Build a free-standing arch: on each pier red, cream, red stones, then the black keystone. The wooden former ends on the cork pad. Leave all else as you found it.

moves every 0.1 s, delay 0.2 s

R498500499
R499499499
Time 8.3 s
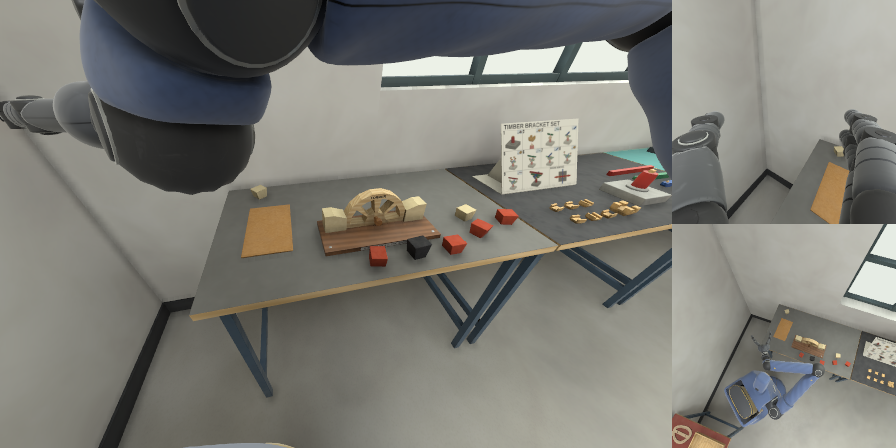C537 R429514332429507570570505571152t500408677i515590678m485590678e582483326 E523537

R499496499e503500501
R499492499e503497502
R498489499e502494502
R498487499e502491502
R498484499e503488502
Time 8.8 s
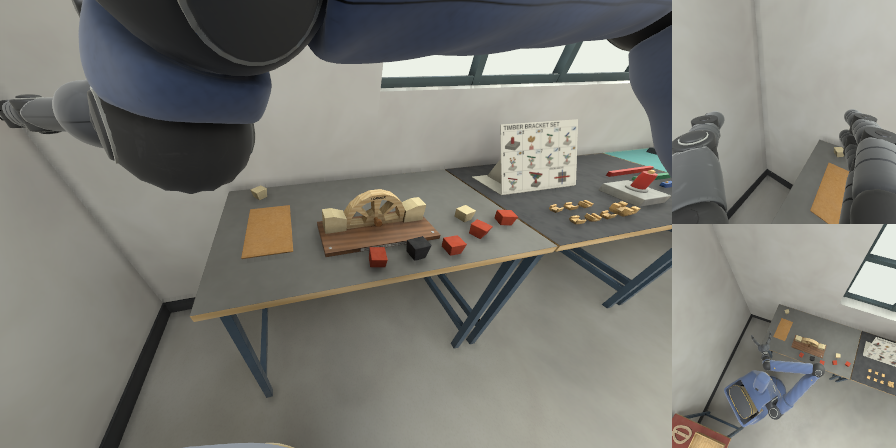C537 R429514332429507570570505571152t500408677i515590678m485590678e582483326 E523537

R499481499e503485502
R499478499e503483501
R498476499e504482500
R498476499e504483500
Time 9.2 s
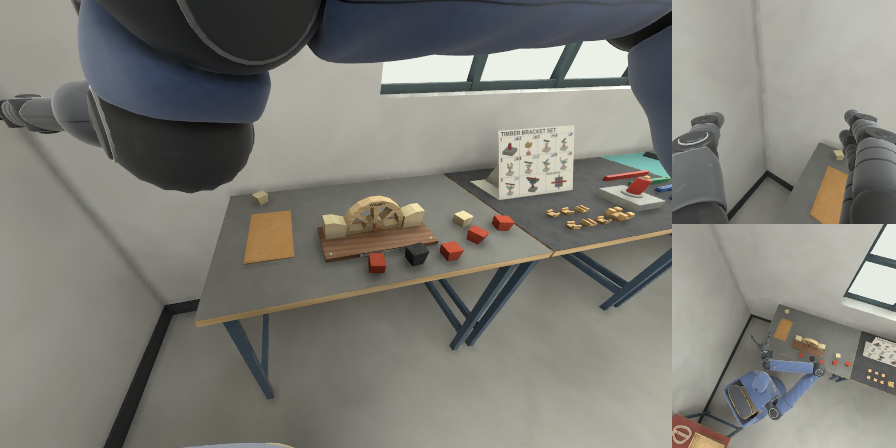C537 R429514331429507570570505571152t500408677i515590678m485590678e582482326 E523537

R499478499e503484502
R499478499e503483502
R498479499e503483502
R498479499e503484502
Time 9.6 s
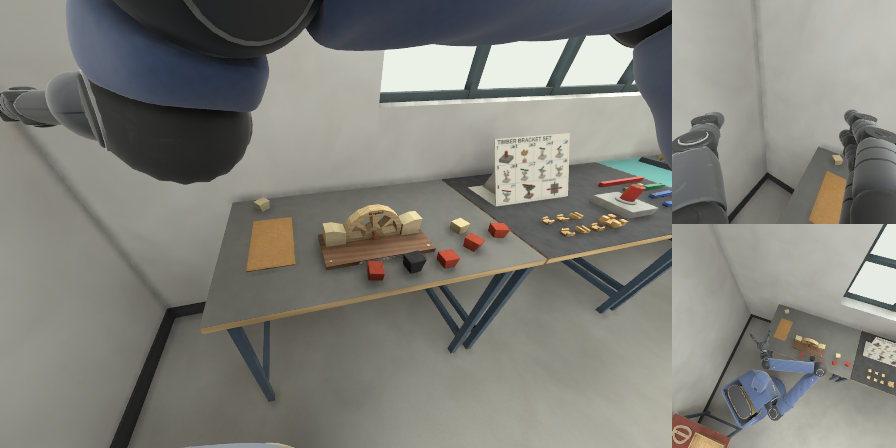C537 R429512331429507570570505571152t500408677i515590678m485590678e582481325 E523537

R498479499e503484502
R498479499e503483502
R499479499e503483502
R499478499e503483502
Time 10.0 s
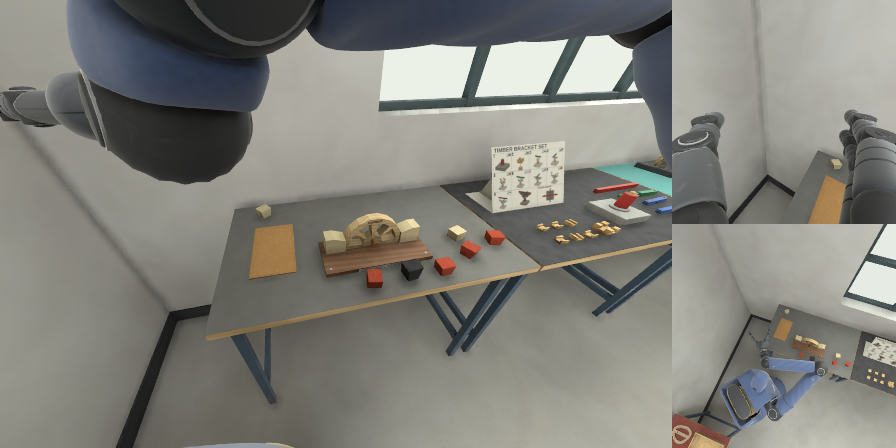C537 R429512331429507570570505571152t500408677i515590678m485590678e582481325 E523537

R498479499e503483502
R498479499e503483502
R498479499e503483502
R498478499e503483502
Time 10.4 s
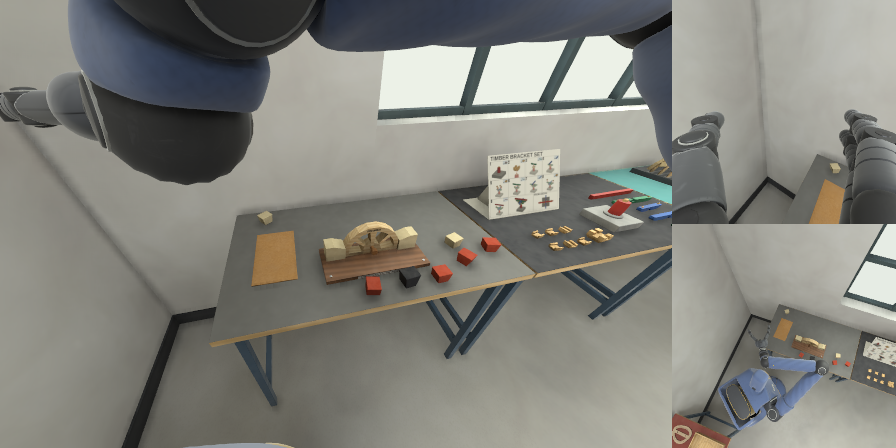C537 R429512331429507570570505571152t500408677i515590678m485590678e582481325 E523537

R498479499e503484502
R498480499e503484502
R499479499e503484502
R499479499e503483502
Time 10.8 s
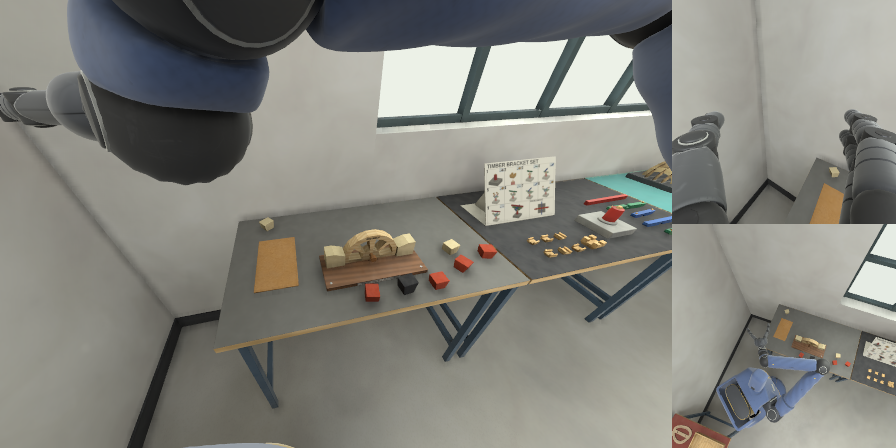C537 R429512332429507570570505571152t500408677i515590678m485590678e582481325 E523537

R498478499e503483502
R498477498e503483501
R498480498e503485502
R498480499e503485502
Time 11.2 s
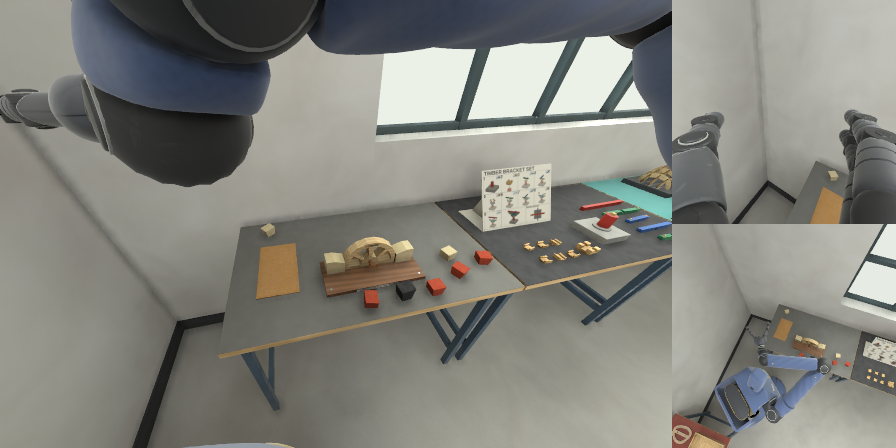C537 R429512331429507570570505571152t500408677i515590678m485590678e582481325 E523537

R498480499e503485502
R498480499e503485502
R498480499e503485502
R498480499e503485502
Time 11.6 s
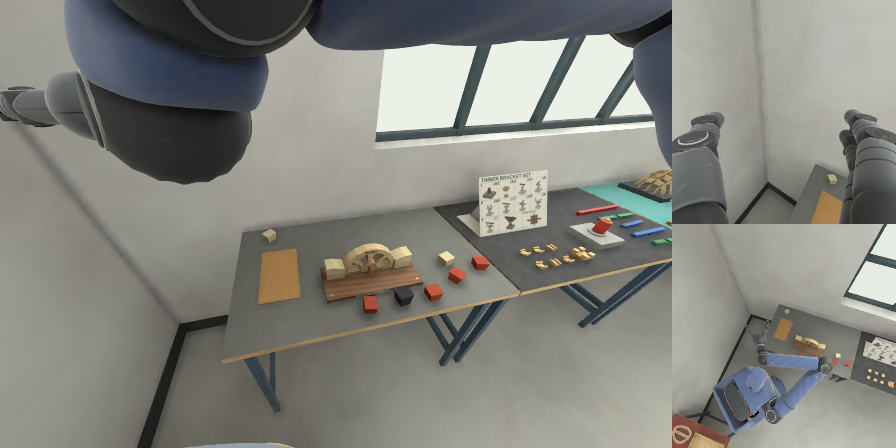C537 R429512331429507570570505571152t500408677i515590678m485590678e582481325 E523537

R498480499e504485502
R498480499e504485502
R499480499e503485502
R498480499e503485503
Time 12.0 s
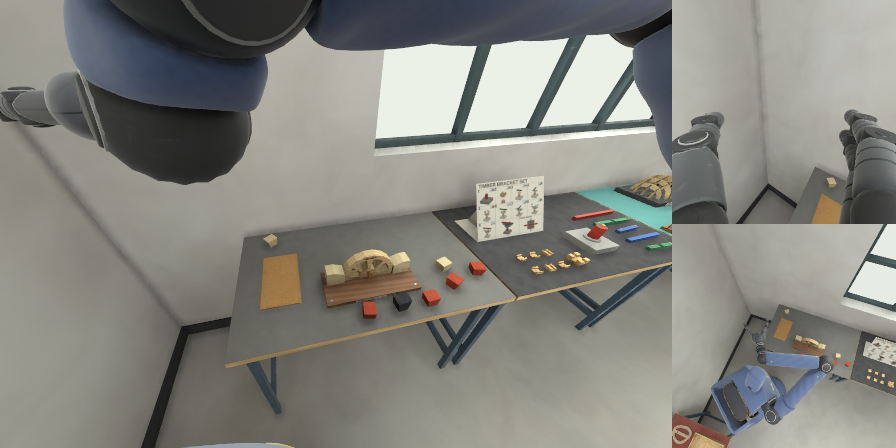C537 R429512331429507570570505571152t500408677i515590678m485590678e582481325 E523537

R498479499e503484502
R498479499e503484502
R498479498e503484502
R498479498e503484502
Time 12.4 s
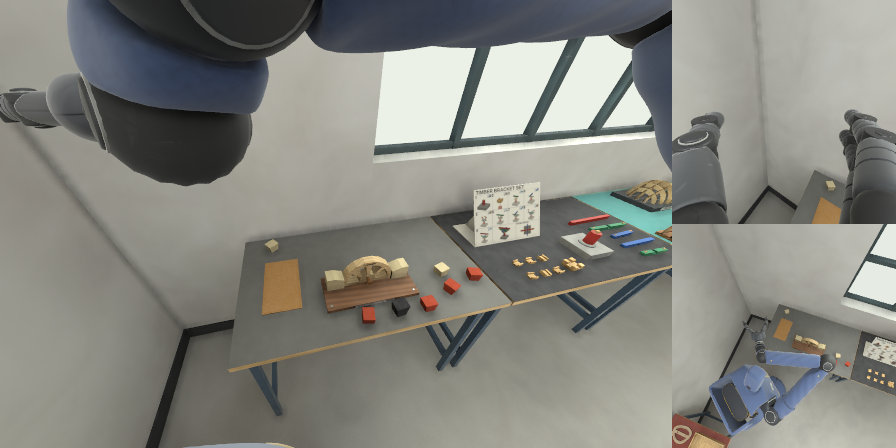C537 R429512331429507570570505571152t500408677i515590678m485590678e582481325 E523537

R498479499e504484502
R498480499e504484502
R498482499e503486503
R498485499e502488504
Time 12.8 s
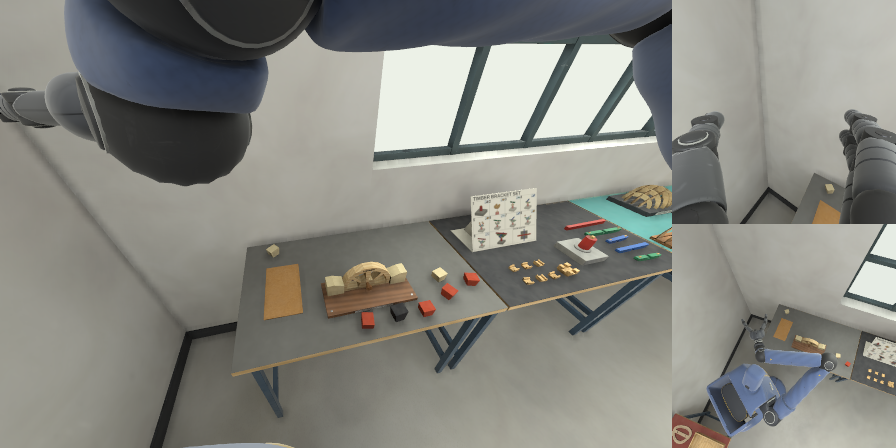C537 R429512331429507570570505571152t500408677i515590678m485590678e582481325 E523537

R498488499e502491504
R498492499e503496503
R498495499
hold
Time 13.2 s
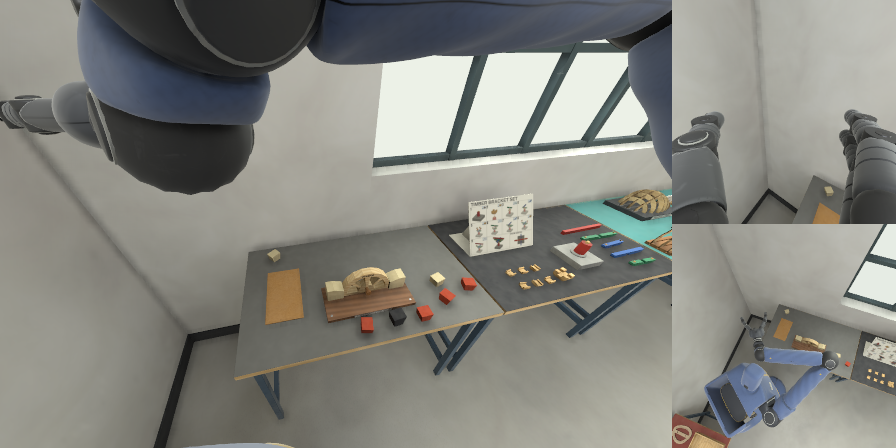C537 R429514331429507570570505571152t500408677i515590678m485590678e582483326 E523537

hold
hold
hold
B500501501
B499504508
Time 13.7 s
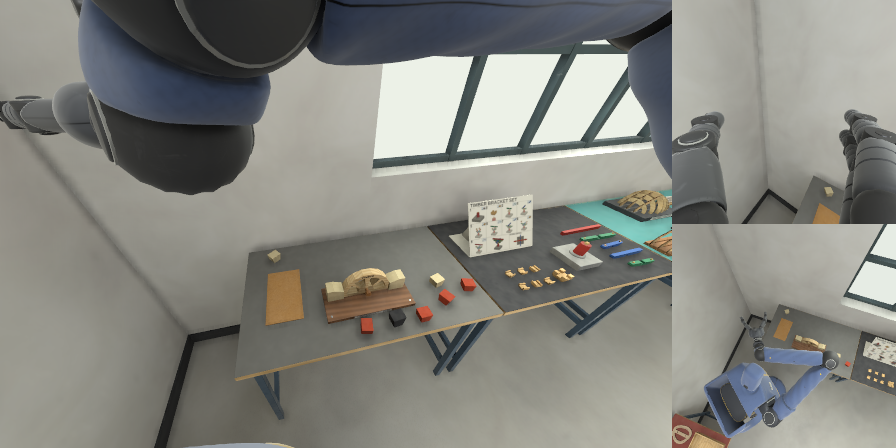C537 R429514331429507570570505571152t500408677i515590678m485590678e582483325 E523537

B498510519
B497516531
B495521543
R494500500 B493526553
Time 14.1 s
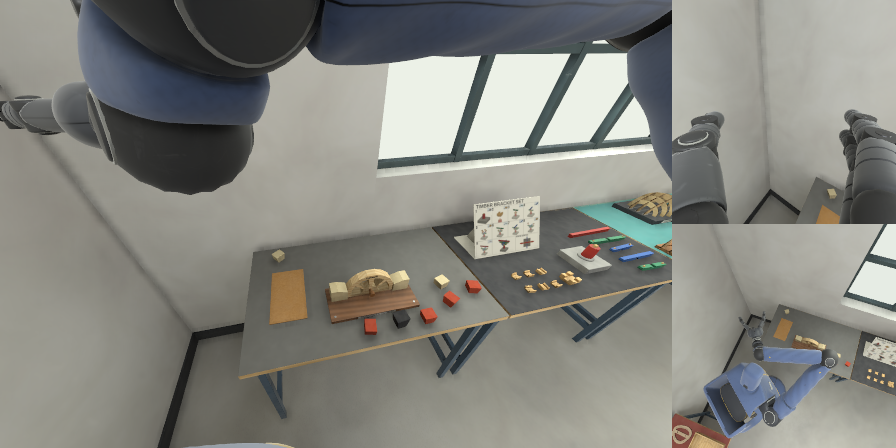C537 R428514332429507570570505571152t500408677i515590678m485590678e577483328 E523537

B493531561
B492535567
B491537572
B490538575
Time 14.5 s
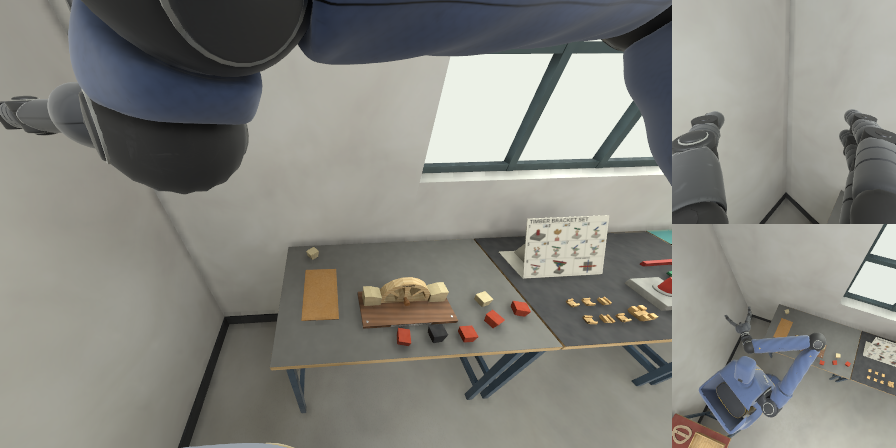C537 R428514331429507570570505571152t500408677i515590678m485590678e575483328 E523537

B490538575
B490537574
B491535570
B492533565
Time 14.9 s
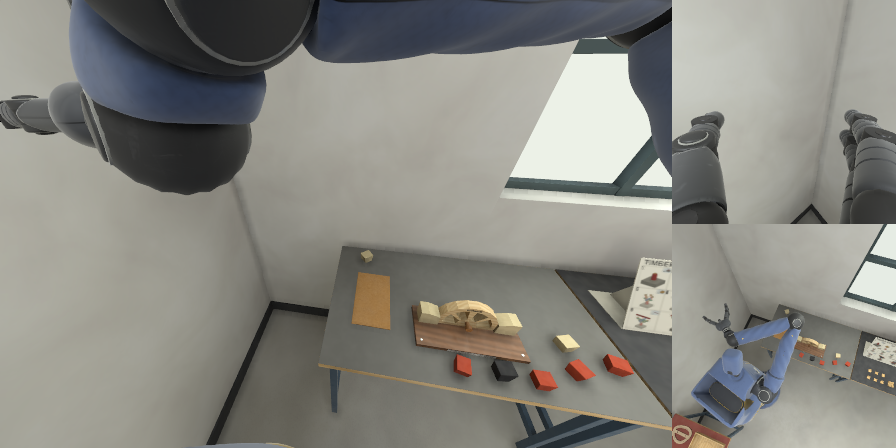C537 R429514331429507570570505571152t500408677i515590678m485590678e576482327 E523537

B493530558
B494525549
B495519538
B497514527
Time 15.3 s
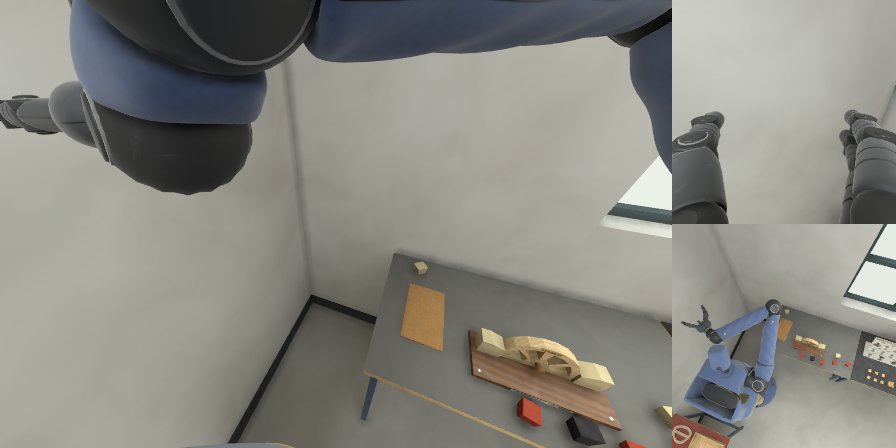C537 R429514331429508570570505571152t500408677i515590678m485590678e579482326 E523537

B499508515
hold
hold
hold
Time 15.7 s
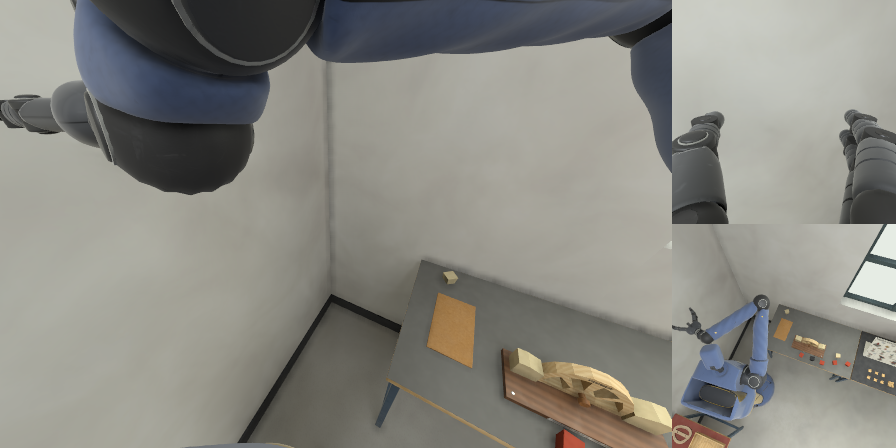C537 R429514331429508570570505571152t500408677i515590678m485590678e583483325 E523537

hold
hold
hold
hold
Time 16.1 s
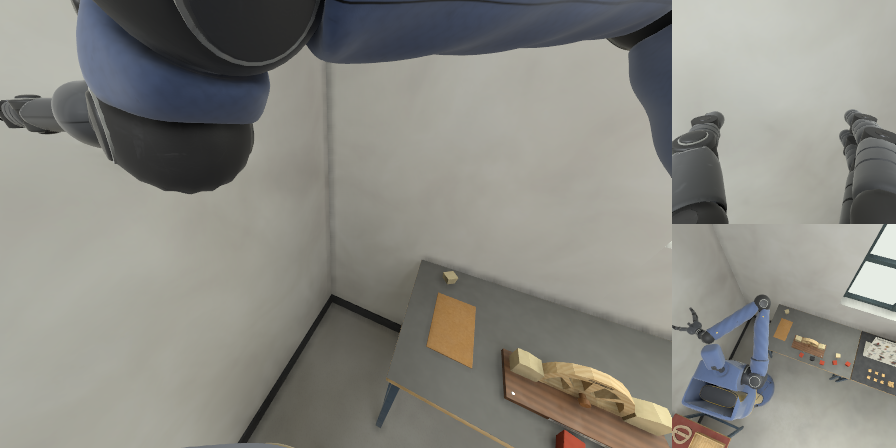C537 R429514331429507570570505571152t500408677i515590678m485590678e581483325 E523537

hold
hold
E494501
E474503
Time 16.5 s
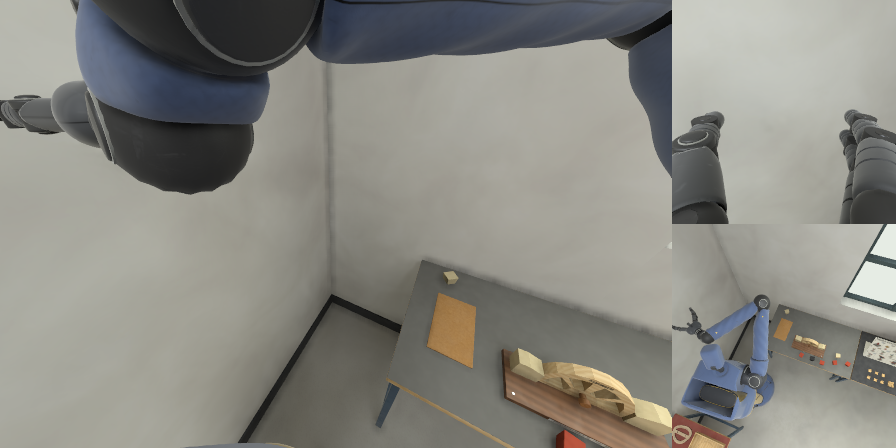C537 R429514331429507570570505571152t500408677i515590678m485590678e582483325 E523537

E444507
E410512
E382516
E363518
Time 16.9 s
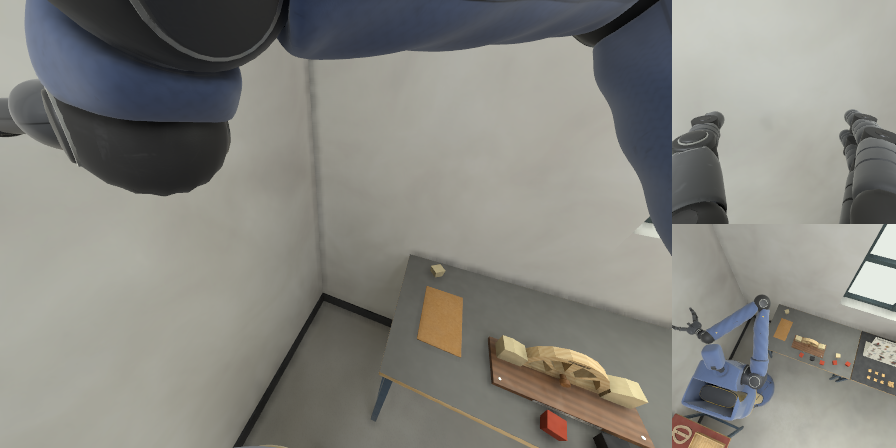C538 R415513321420507559559505580152t500408677i515590678m485590678e567483336 E515538

E358518
E365517
E385515
E415511
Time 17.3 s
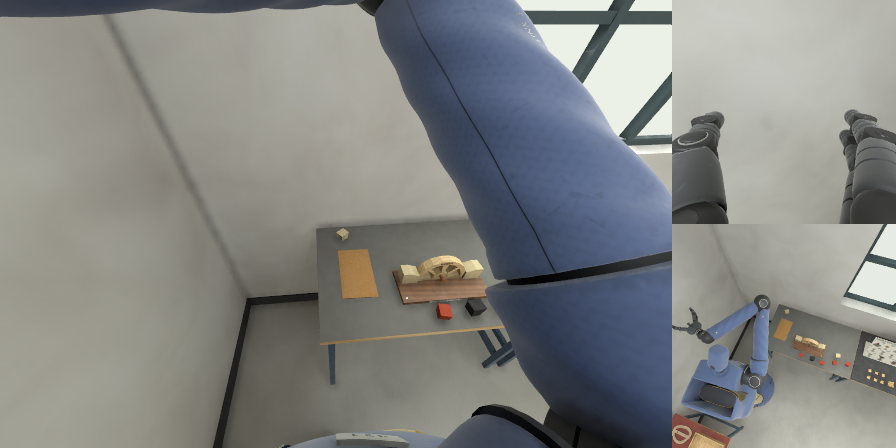C543 R378512260400507505505505600152t500408677i515590678m485590678e496481357 E481542

E450507
hold
hold
hold
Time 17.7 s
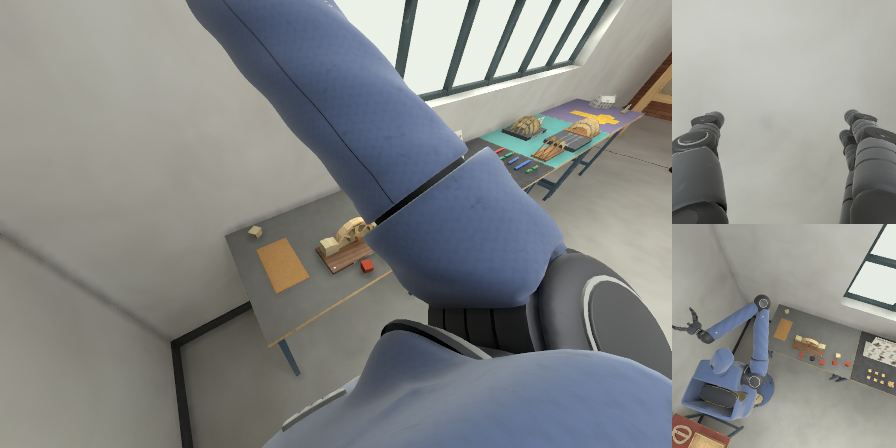C545 R374511216405507470470505595152t500408677i515590678m485590678e451480349 E461545

hold
hold
hold
R494500506500502499500t500505500i500495500m500495500
R488500515499504499500t500512500i500488500m500488500
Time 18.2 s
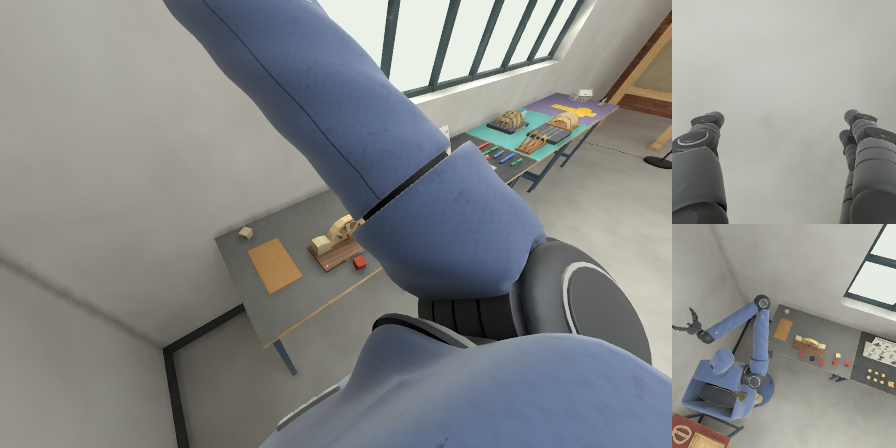C545 R375511214406507468468505595152t500408677i515590678m485590678e449480348 E460545

R483499525498506498500
R478500533498508497500t500510499i500490499m500490499
R476500538497509497500t500508499i500490499m500490499
R476500542497509497500t500507500i500489500m500489500
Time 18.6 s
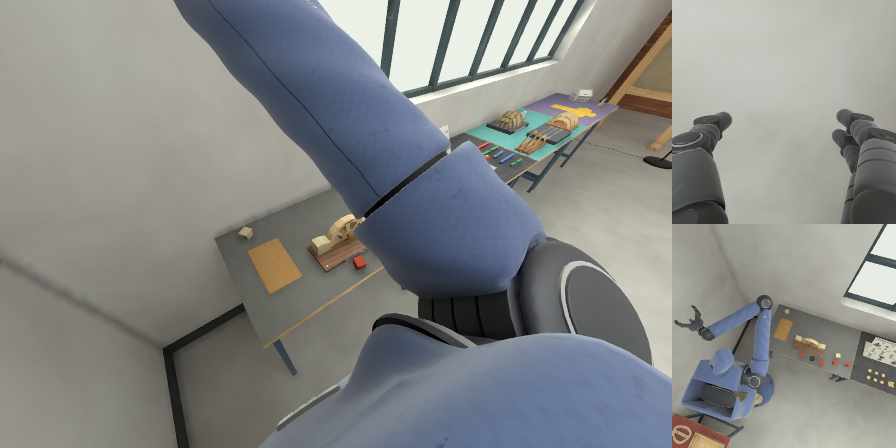C545 R367511226403510476477508597135t500421677i515578678m485578678e452483353 E460545

R476501544497510497500t500506500i500488500m500488500
R478502545497510497500t500506500i500487500m500487500
R479502544497510497500t500507500i500488500m500488500
R481503545497510497500t500508500i500488500m500488500e515507518
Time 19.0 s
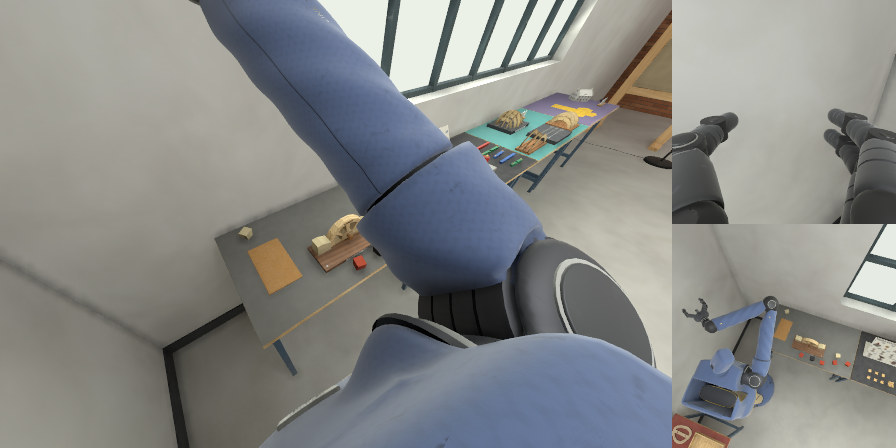C545 R357512246401513489491514599112t500429677i515563678m485563678e457487362 E460545

R482504546497510497500t500508500i500489500m500489500e526491515
R484504546497510497500t500509500i500495500m500495500e526490514
R486504547497510497500t500509500i500495500m500495500e519503517
R487506548496509497500t500510500e515512518
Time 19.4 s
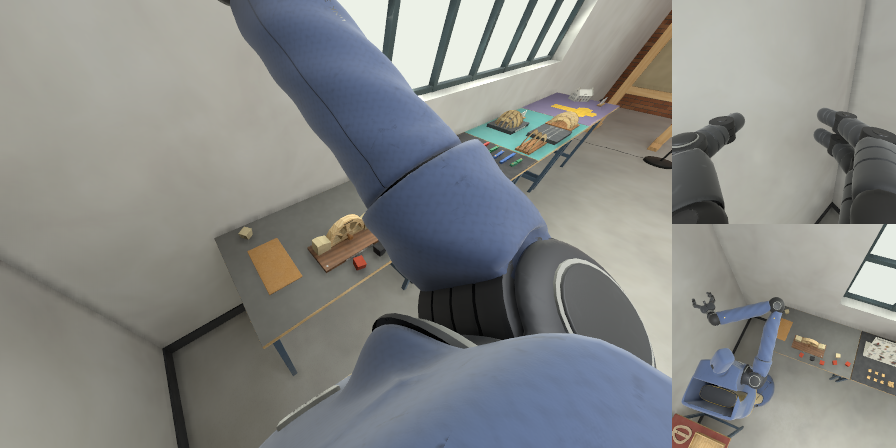C545 R349514268402517503507519598090t500438677i515551678m485551678e466485368 E460545

R487507549496509497500t500503500i500499500m500499500
R489507549497509498500t500504500i500494500m500494500
R492508548497510498500t500503500i500499500m500499500
R494509547497510497500t500506500i500496500m500496500
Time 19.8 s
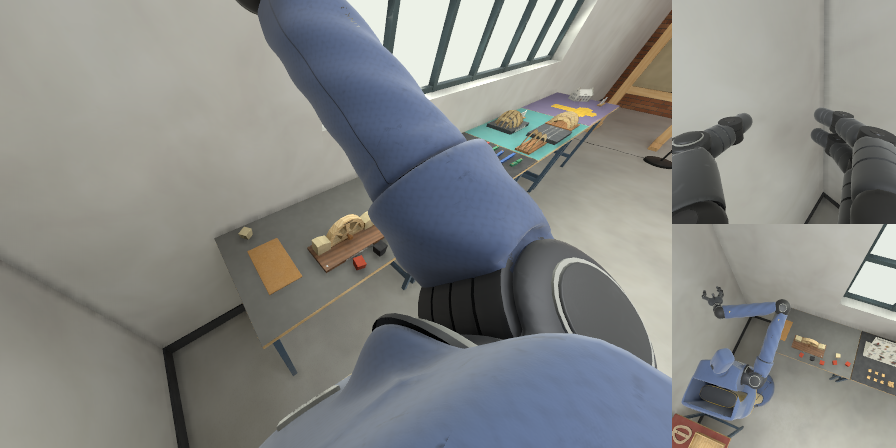C545 R343517291404522515520524595080t500446677i515548678m485548678e473491376 E460545

R495508547497509497500t500513499i500492499m500492499
R496508548496509497500t500502500i500502500m500502500
R498510549496509498500
R499512549496509498500
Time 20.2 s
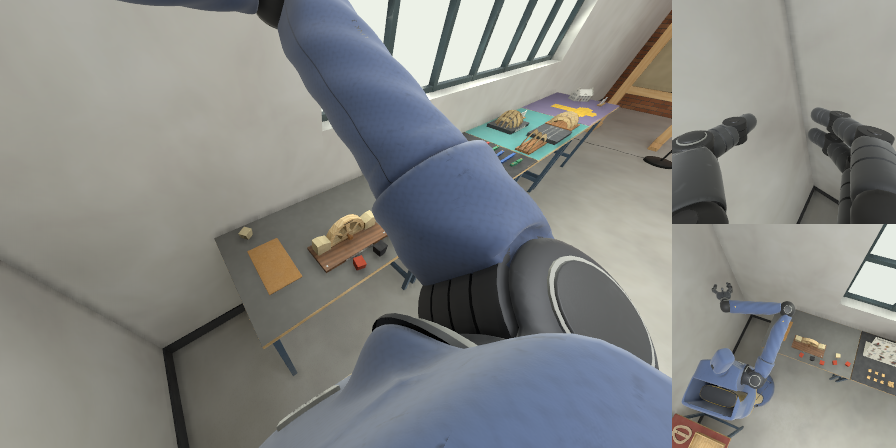C545 R341522314408527527534528589065t500455676i515542678m485542678e479495382 E460545

R501512548496509497500e518507512
R502512547497509497500e524491507
R504511547497509498500t500499500e523493507
R506511546496509498500e519506511
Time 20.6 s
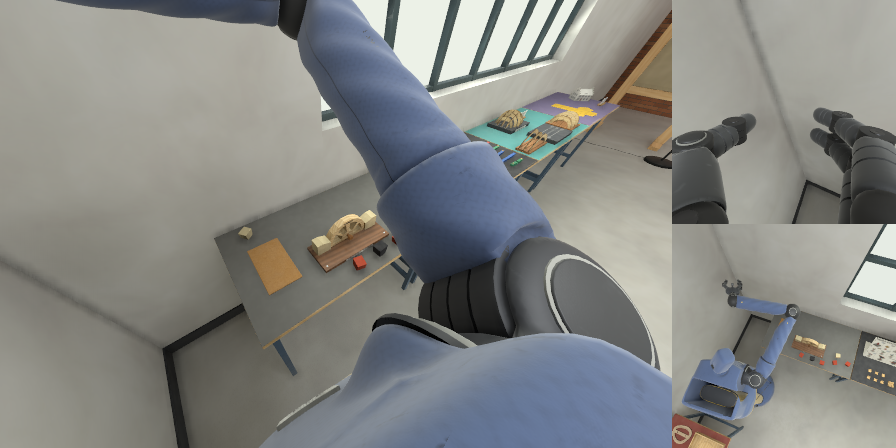C546 R341528337413532537547532582075t500451677i515548678m485548678e487496386 E460545

R507514548496509497500e517513513
R507515549496509497500
R509515547496509498500
R510515546497509498500
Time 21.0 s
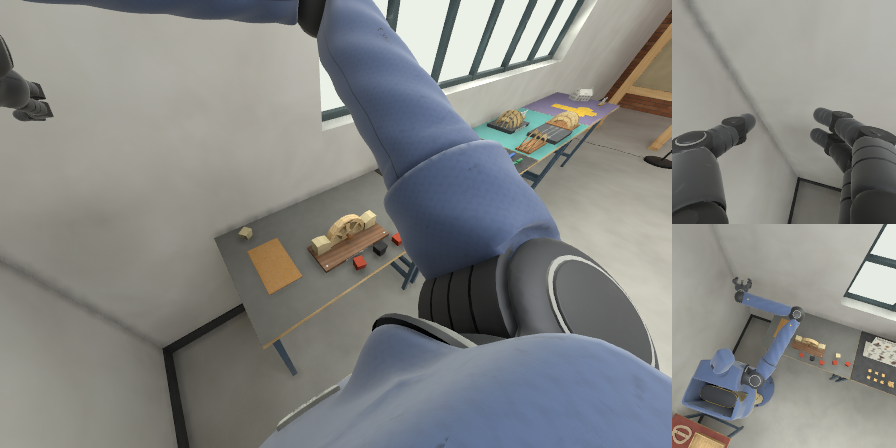C545 R345534360420538546559535573075t500451677i515548678m485548678e495499391 E460545

R512515545497509498500
R514516544496508498500
R515517544496508498500
R516517544497509498500e517512509
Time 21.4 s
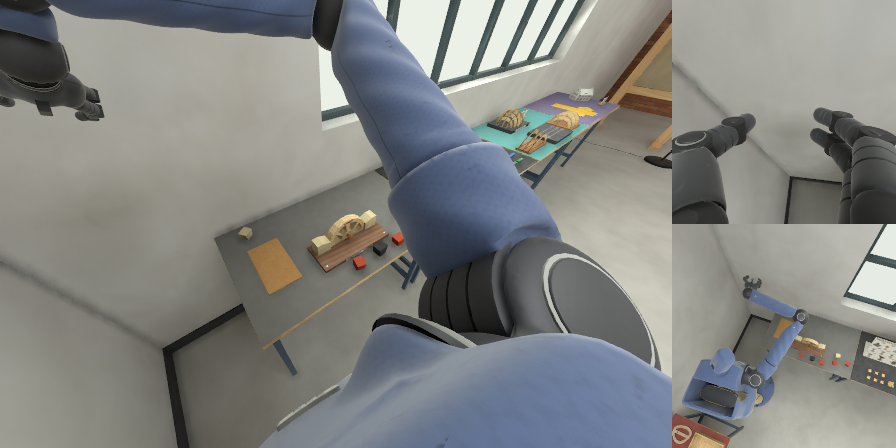C546 R350542381428543553569537563075t500450677i515548678m485548678e502505396 E460545

R517518543497509498500e517510508
R518518541496508498500
R520518541496508498500
R521519541496509498500
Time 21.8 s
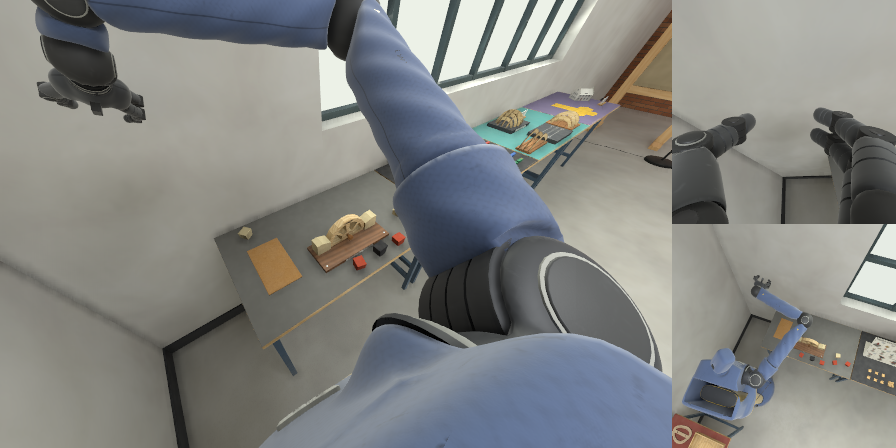C546 R358551401436549559577539551075t500450677i515548678m485548678e509510399 E460545

R523519541497509498500
R524520539497508498500
R525519539496508498500
R525519537496508498500
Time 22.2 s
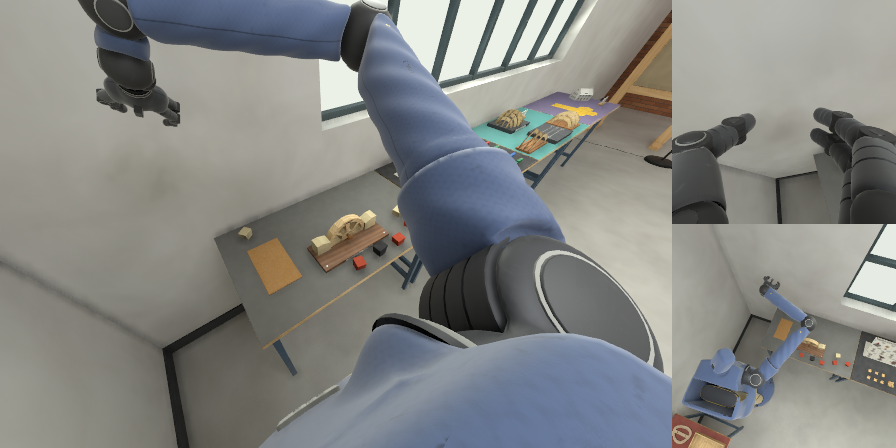C546 R368560420445554564584539539075t500450677i515548678m485548678e517516402 E460545

R527520537497509498500e518513506
R528522535497509498500e517512505
R529521535497508499500e518512505
R529521534497508499500
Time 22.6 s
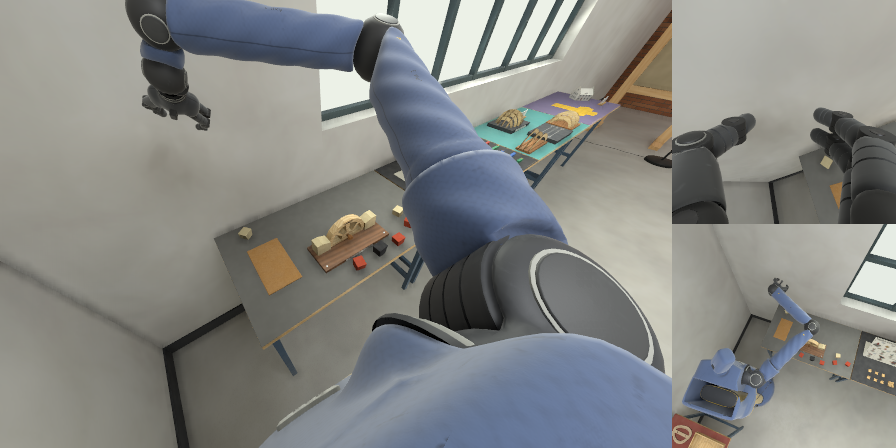C546 R381570438455559567589539525075t500450677i515548678m485548678e524521404 E460545

R531521533496508498500
R532523532496508498500
R533522531497508498500
R534522530497508498500
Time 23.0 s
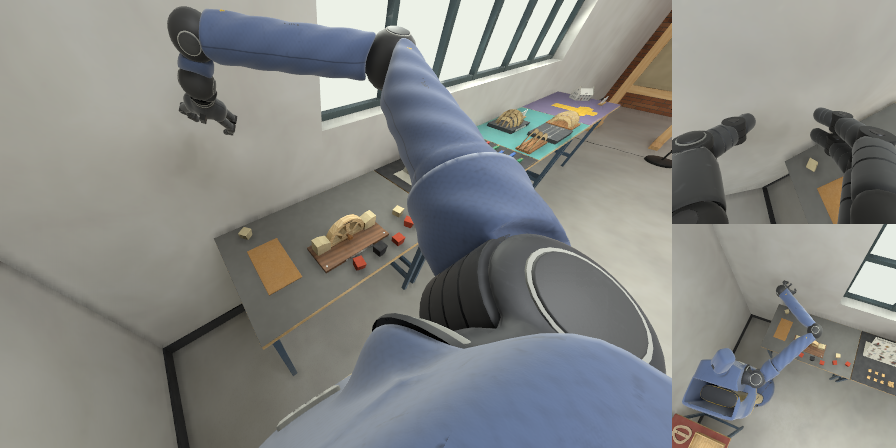C546 R395581453465564568592538512075t500450677i515548678m485548678e533526406 E460545

R535522528497508498500
R535522527497509499500
R536522527497509499500e518510501
R537523526497508498500
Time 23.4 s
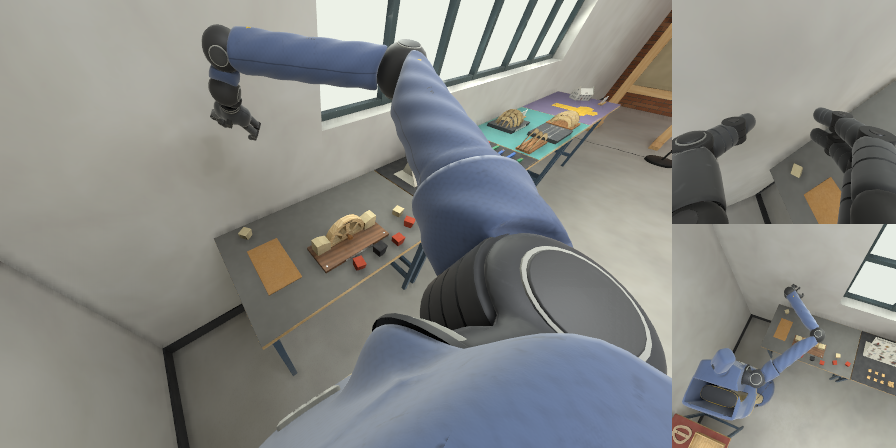C546 R410592467475568568593536498075t500450677i515548678m485548678e540532407 E460545

R538523524497508498500
R538523522497508498500
R539523522497508498500
R540522521497508499500
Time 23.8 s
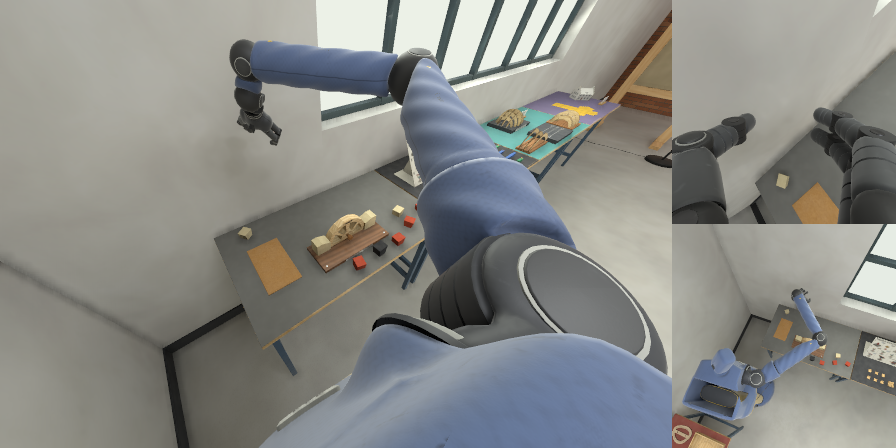C546 R428603479485572567593533485075t500450677i515548678m485548678e548536407 E460545

R541523520497508499500
R541523519497507498500e517511499
R542523517497507498500e516508499
R542522516497508499500
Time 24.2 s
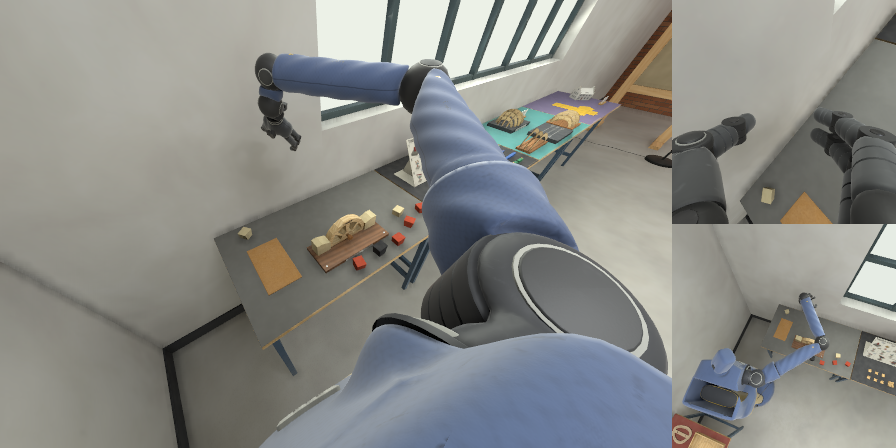C546 R446614489494576565591530473075t500450677i515548678m485548678e556540407 E460545

R542522515497508499500
R544523514497508498500
R544523513497508498500
R544522512497508498500
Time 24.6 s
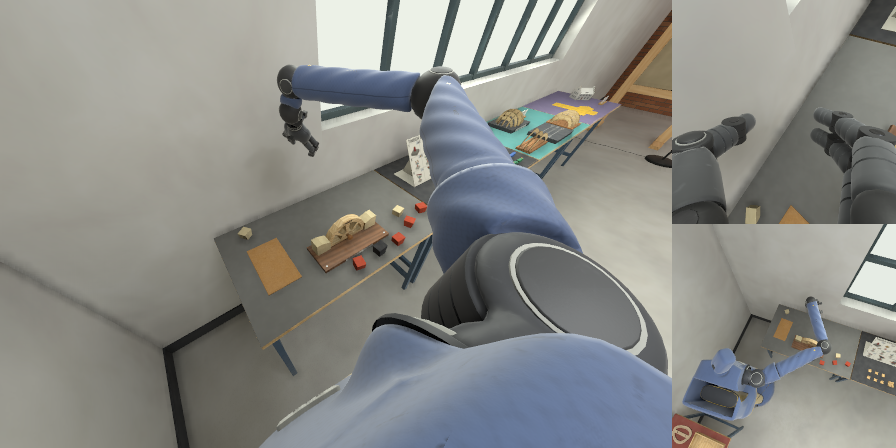C546 R465625496503579561588527461075t500450677i515548678m485548678e564544406 E460545

R544522510498508498500
R546522509498508498500
R546522507498507498500e515508497
R546521507498507499500
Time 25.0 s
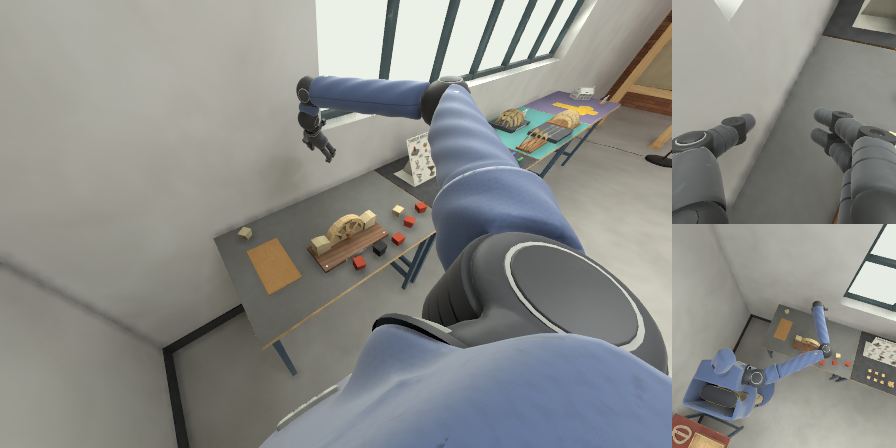C546 R486636502512581557583523449075t500450677i515548678m485548678e571549405 E460545

R546520506498508499500
R547521505497508498500
R546521503497507498500
R547521502498507498500
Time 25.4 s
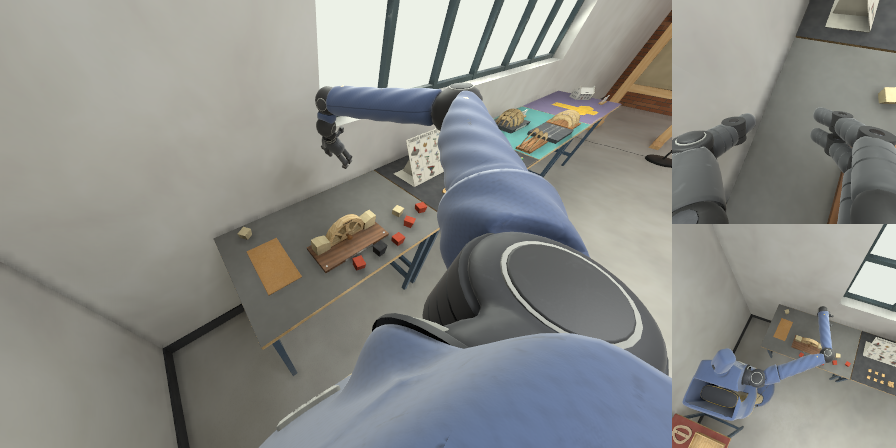C546 R506647505520583552577519439075t500450677i515548678m485548678e578552403 E460545

R548520501498508498500
R547520500498508498500
R547520499498507498500
R547519497498507498500e511506496
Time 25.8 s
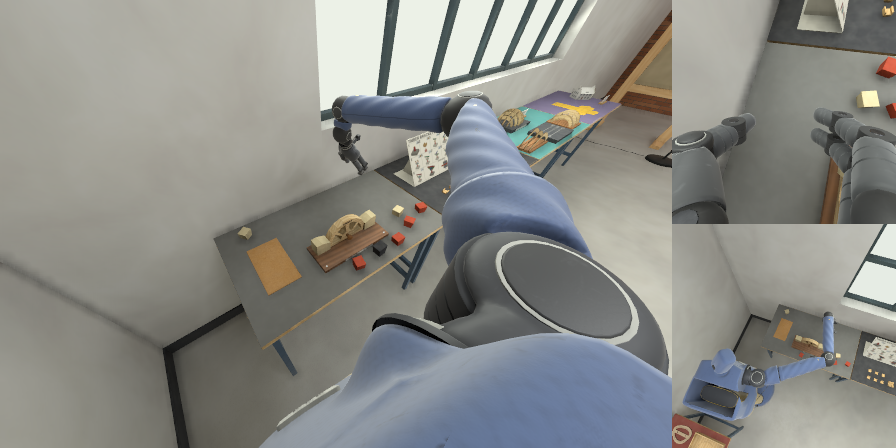C546 R528657506528584546570514430075t500450677i515548678m485548678e585556400 E460545

R548519496498508498500
R545516496499507498500
R527509497499504499500
R508502498
